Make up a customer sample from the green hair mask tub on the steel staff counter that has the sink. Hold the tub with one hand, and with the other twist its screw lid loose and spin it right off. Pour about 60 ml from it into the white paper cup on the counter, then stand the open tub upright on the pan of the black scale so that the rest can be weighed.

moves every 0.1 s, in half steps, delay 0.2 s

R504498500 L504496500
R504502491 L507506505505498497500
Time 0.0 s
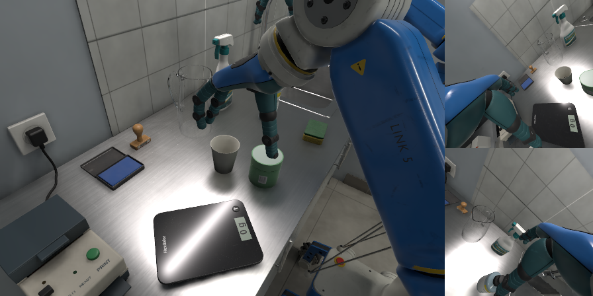C540 R537554447500600500421500561096t515488623i521606624m504606625e622532479 L507561329500600500579500439096t515512623i521394624m504394625e562569266

R502510476500502500500 L512520514512496493500
R499518457500504500500 L519536521522494490500
R498526444500506500500 L524548526529490486500
R498530435500508500500 L527556528532490484500
R498532430500508500500 L528558533534490483500
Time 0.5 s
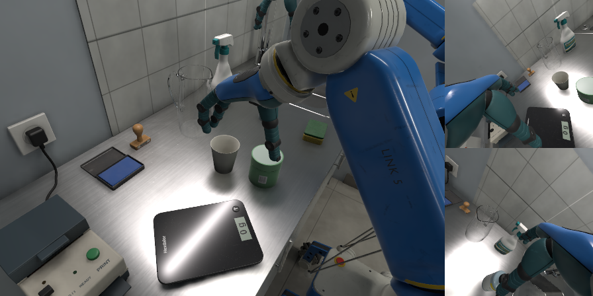C540 R537558439500600500423500563096t515488623i521606624m504606625e618532476 L510568334506599514582503443096t515512623i521394624m504394625e564577265

R498534428500506500500e470486459 L528560533534490483500
R498536428501506502500e471484457 L528560533534488483500
R499534429499508503500 L530558533531488482500
R498536430498508501500 L530558533531490482500
R497538433500508500500e466500448 L528560533534490483500
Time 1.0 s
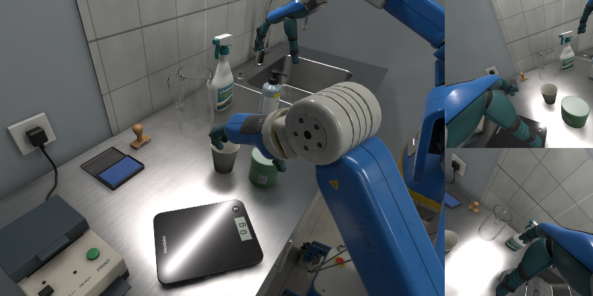C540 R536568419500600500428500569096t515488623i521606624m504606625e610530466 L517586345518587547588506454096t515512623i521394624m504394625e573598266

R497540433500506500500e472488442 L528562533534488483500
R498538430500506500500 L528562530534488483500
R500538431500506500500 L527562528532490484500
R500540431500506500500e470504439 L524564526532490484500
R498542435498508501500e477494435 L521564525532490484500
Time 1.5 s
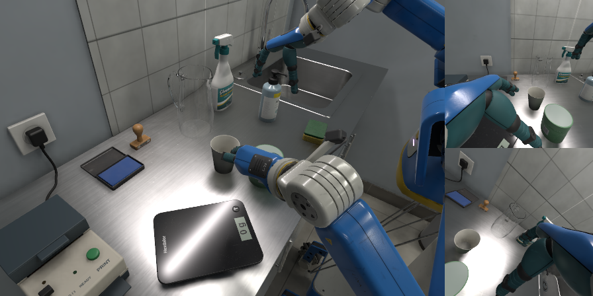C540 R535578402500600500432500573096t515488623i521606624m504606625e602530452 L523600353524567570593506463096t515512623i521394624m504394625e590619273

R498538439498506501500 L520564519532490484500
R498534444500506500500 L518562515532490484500
R500530452500504500500 L514556513528490484500
R500526459498504501500 L511548512523492487500
R500516472 L508532507514496492500
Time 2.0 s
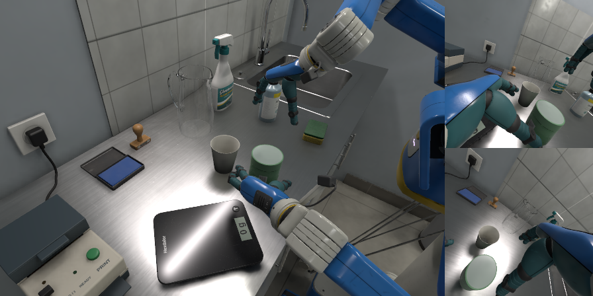C540 R534589387501600500436500577096t515488623i521606624m504606625e597532437 L527616358524541588596502473096t515512623i521394624m504394625e610633285

R503506489501502502500 L506512503505498497500
hold
R503496501 L503496501
hold
R503496501
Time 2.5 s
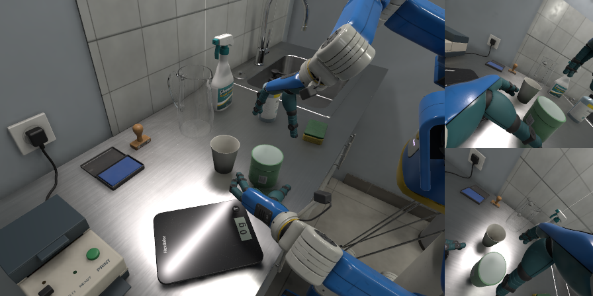C540 R534591383500600500437500578096t515488623i521606624m504606625e596533433 L528620359523535591597500475096t515512623i521394624m504394625e615635289

hold
hold
R507494501 L504494500
hold
L504494500
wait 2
R503512501 L508514523
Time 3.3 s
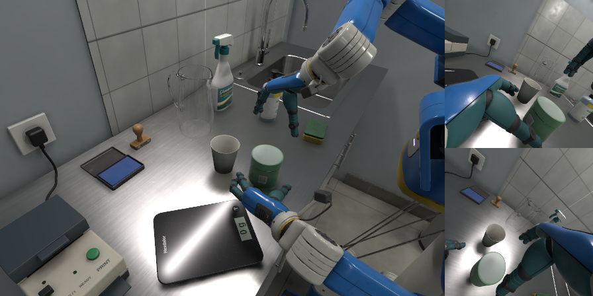C540 R534591383500600500437500578096t515488623i521606624m504606625e596533434 L528620359523535591597500475096t515512623i521394624m504394625e614635289

R501530502 L512530546
R501542502 L514536561
R500542500 L516536565
R499540498 L519530567
R500536500 L521522566
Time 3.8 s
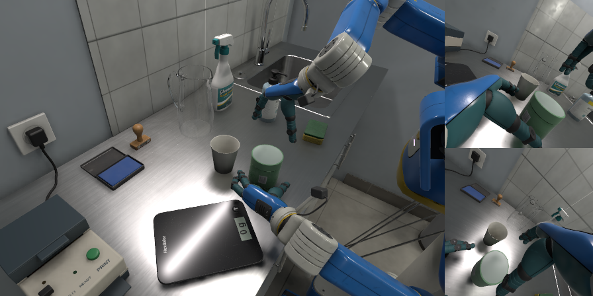C540 R534597384500600500437500578096t515488623i521606624m504606625e595537434 L529626368523535591597500475096t515512623i521394624m504394625e616638294

R502530499 L518514556
R502524499 L514510545
R503512501 L510504526
R503502501 L506498510
hold
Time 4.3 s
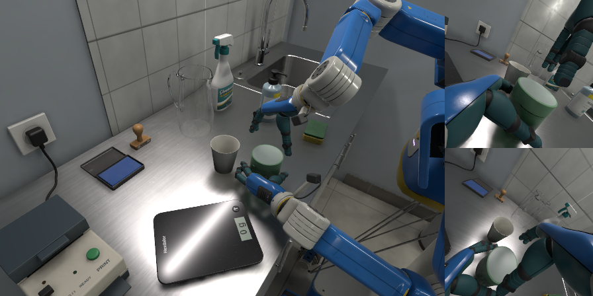C540 R533606383500600500437500578096t515488623i521606624m504606625e594540433 L533631383523535591597500475096t515512623i521394624m504394625e618641301

hold
R503512498 L503496496t500496501i500505501m500505500
R503528498 L503496494
R503540498 L503496494t500496501i500507501m500505500
R503542498 Lt500493500i500505500m500505500
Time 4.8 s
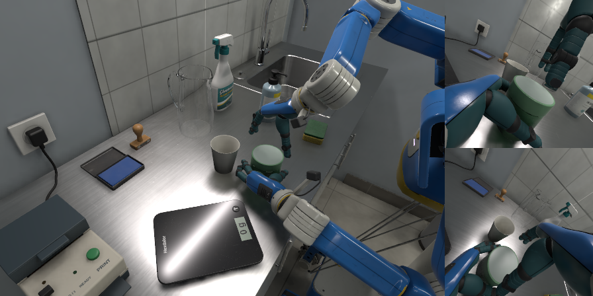C540 R533609383500600500437500578096t515488623i521606624m504606625e593542432 L533631383523535591597500475096t515509624i521399625m504398625e618641301

R503538496e493538499 Lt500494500i500505500m500505500
R503530498 Lt500495500i500504500m500505500
R504516500 Lt500495500i500504500m500505500
R503504501 Lt500494500i500504500m500505500
Lt500499500i500504500m500505500
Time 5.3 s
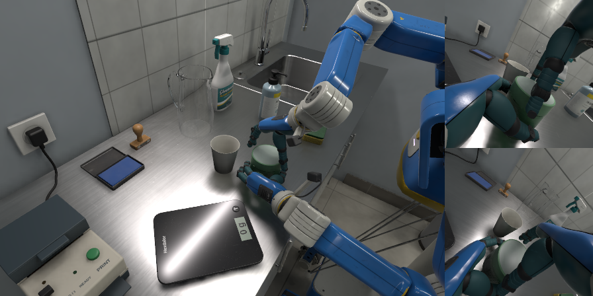C540 R533618382500600500437500578096t515488623i521606624m504606625e592549432 L533631382523535591597500475082t515502624i521406626m504404625e618641301

Li500499500m500505500
Rt500505501i500495501m500495500 Lt500491501i500504501m500502500
Lt501469498i500517500m500507499
Rt500505501i500493501m500495500 Lt503452491i499529497m500514498
Rt500506500i500495500m500495500 Lt504448488i499534495m500518498
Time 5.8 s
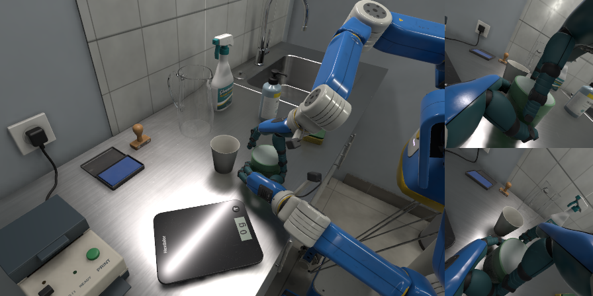C540 R533618382500600500437500578096t515491624i521602625m504604625e592549432 L533631382523535591597500475074t515498625i521409626m504409625e618641301

Rt500506500i500495500m500495500 Li499535495m500519498
Rt500505500i500496500m500495500
Rt500505500i500496500m500495500 Lt504449487
Rt500501500i500496500m500495500
Ri500501500m500495500
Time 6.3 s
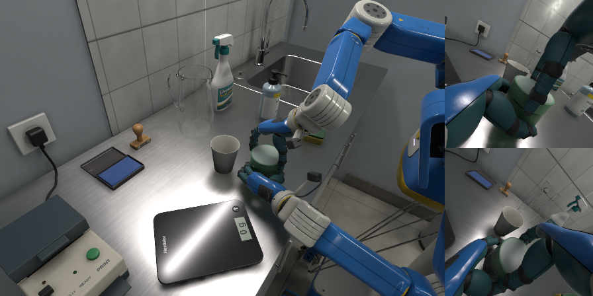C540 R533618382500600500437500578081t515499624i521594626m504596625e592549432 L533631382523535591597500475071t515496625i521410626m504409625e618641301

Rm500495500
Rt500511501i500494501m500498500
Rt501531499i499480500m500492499
Rt503549492i499469497m500485498
Rt503553489i499466496m500482498
R503496501500496500500i499465496m501481498
R503496501500472500500e505484518 L503496501500502500500
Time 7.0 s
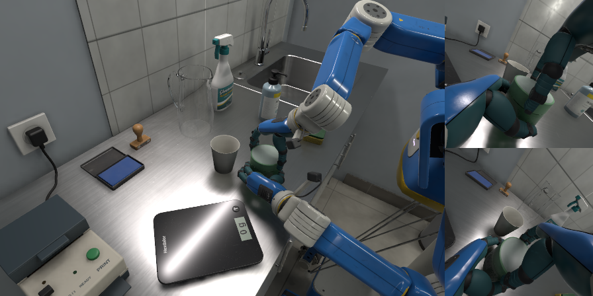C540 R533618382500600500437500578074t515502625i521592626m504591625e592549432 L533631382523535591597500475071t516496625i521410626m504409625e618641301

R503496501500446500500 L503496501500506500500
R503496501498420501500 L503496501500510500500
R503498501498402501500t493552488 L504498503500512500500t500450487
R503498498500390500500t485551489i503464496m504485498 L503498505500516500500
R504498495500388500500t481551489 L503498505499518498500
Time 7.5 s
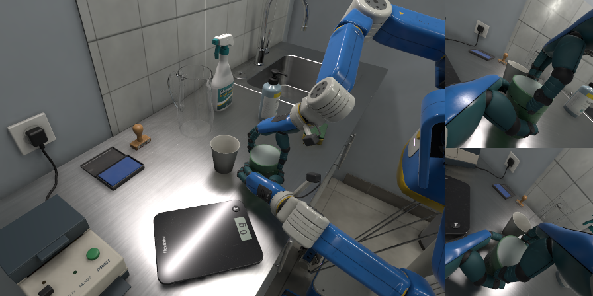C540 R533618383500600500408500539071t531504624i517592625m501588625e595545444 L533631382525535591596501473071t518495625i520409625m503409625e617641300

R503498496498390501500 L500498504501518497500
R503496501498398501500t497550488m502480497e524508555 L500498500500514500500
R501496502498410501500 L500498500500512500500
R501496502500426500500t506550489 L500498500500508500500
R501496502500454500500 L502498499500506500500
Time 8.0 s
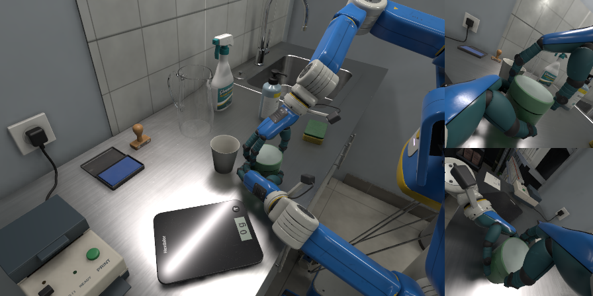C540 R533618382500600500413500451074t508503624i522592626m505593625e601546460 L533631383535534587593500462071t516496624i520410625m504409625e611640298

Rt508550489
R503496501500496500500
Rt508550489m500479497
Rt506541494i498471498m500483498 L502496499
Rt502516500i499489501m500493500
Rt499499500i500501500m500501500
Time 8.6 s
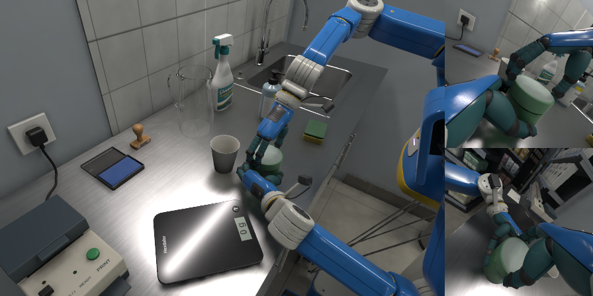C540 R533618382500600500425499434074t511503624i522592626m505593625e601549462 L533631382538534586592500460071t515496624i521410626m504409625e609640297

R503496501t499497500i500503500m500503500
Rt499496500i500504500m500505500
Rt502488499i499511499m500512500
Rt503490499i499508499m500508500
Rt504495500i499502500m499503500
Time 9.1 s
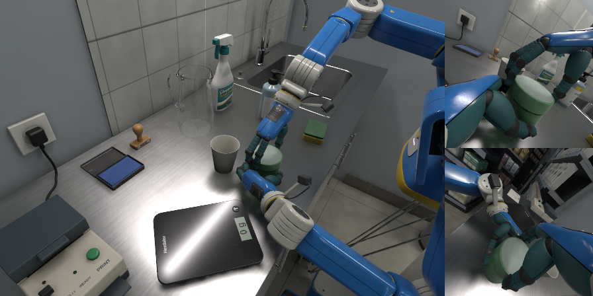C540 R533618382500600500425500434090t510496624i522600626m505600626e601549462 L533631382538535586592500460071t515496624i520410625m504409625e609640297

hold
Re498512501
Rm500499500e498528505
R504498500500502500500t501501500e499534507
R503498501500522500500e498500497 L503498501500496500500
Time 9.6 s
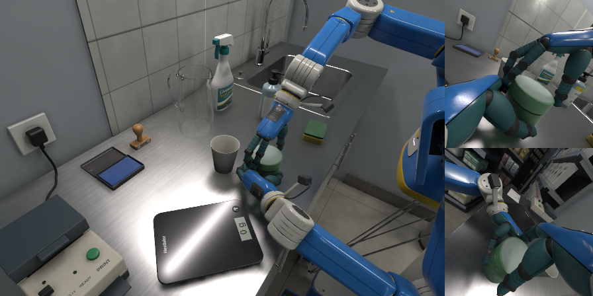C540 R533618382500600500425500434096t514490624i521602625m504603626e601552463 L533631382538534586592500460071t515496624i520410625m504409625e609640297

R504498500500548500500 L504498500500494500500
R503496498500572500500 L506496499500492500500
R503496498500586500500 L503496498501492502500
R502496499500596500500e475492447 L502498499501490502500
R502496499500602500500 L503498501500490500500
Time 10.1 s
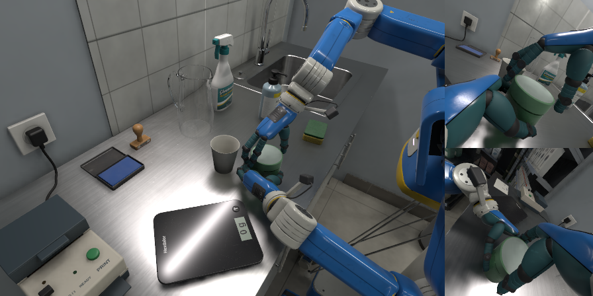C540 R533618382500600500406500467096t515491624i521602625m504603626e600548458 L533631382534535587593500464071t515496624i520410625m504409625e612640298

R502498499500604500500 L504498500500490500500
R503498501501604502500 L504498500500492500500
R504496500501596502500 L504496500500492500500
R503496498500582500500 L503496501501492502500
R504498500500556500500 L503498501501492502500
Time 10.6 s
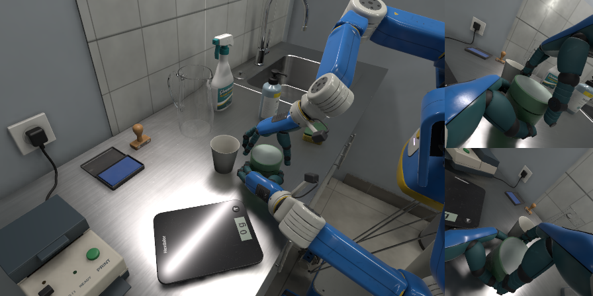C540 R533618383499600500420500560096t515491624i521602625m504603626e593548439 L533631382526535590596500472071t515496624i521410626m504409625e616640299

hold
R504498503500506500500 L505496502500500500500
hold
Rt500501501i500501500
Rt500507501i500497500m500496500
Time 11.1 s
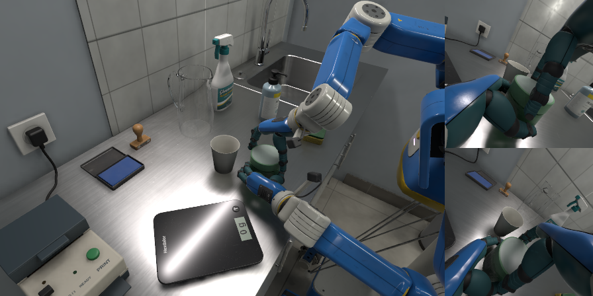C540 R533618383500600500437500578096t515491624i521602625m504603626e592549433 L533631382523535591597500475071t515496624i520410625m504409625e618641300

R503496498i500497500
Rt500505500m500496500
Rt500498500i500505499m500495500
hold
Rm500495500
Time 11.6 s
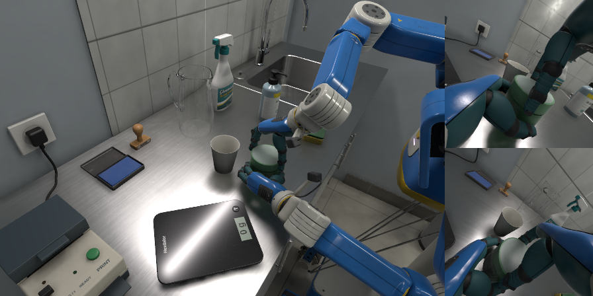C540 R533618382500600500437500578086t515497624i521598626m504598625e592549432 L533631382523534591597500475071t515496624i520410626m504409625e618641300

Rm500495500
Rt500499500m500495500
Rm500500499
Rt500520502i499489502m500494499
Rt501541500i499476504m500487499
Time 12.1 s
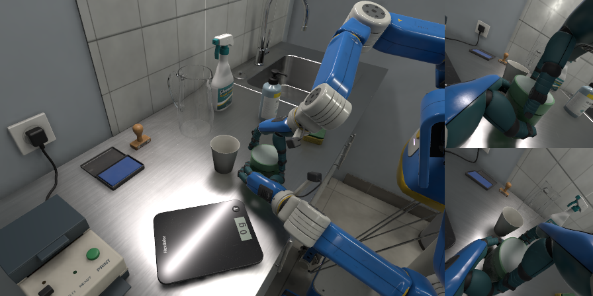C540 R533618382500600500437500578088t515494625i521601626m504592625e592549432 L533631382523534591597500475071t514496624i520410626m504409625e618641300

Rt503552494i499469502m500482498
hold
Rt503549493i499470501m501482497
R503500501499482498500e503490510 L501498502
R503500501499456498500i499471501 L501498502501504502500
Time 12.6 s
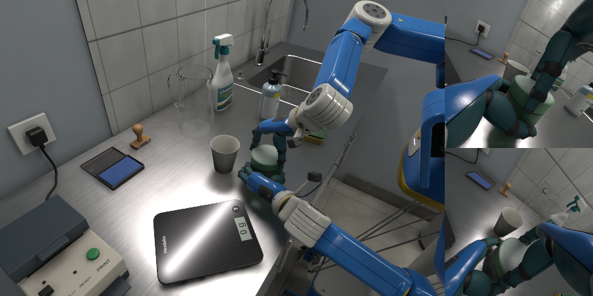C540 R533618382499600500436499577077t515500626i521595627m504590625e592549432 L533631382523534591597500475071t515496624i520410625m503409625e618641300

R503500501499430498500 L501498502501508502500
R503500501499408498500 L499498503500510500500
R504500503499396498500 L499498503500510500500
R504500503500394496500 L499498503501510502500
R504500500500394496500 L499498503501512502500
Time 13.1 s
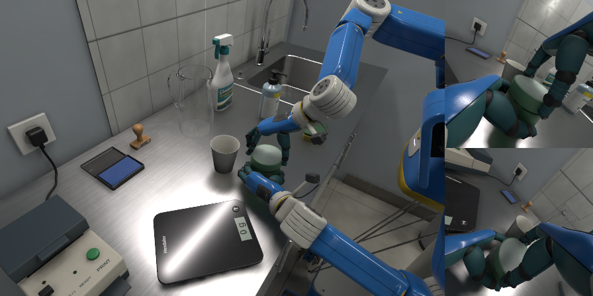C540 R533618382499600500403499525077t515500626i521595627m504590625e596545447 L533631382529534589595500470071t515496624i520410625m504409625e615641299

R504500500499394498500 L498498501500512500500
R504500500499402498500e518510540 L498498501500510500500
R503500501499418498500 L498498501500508500500
R503500501500444500500 L499498498500506500500
R503500501500474500500 L499498498
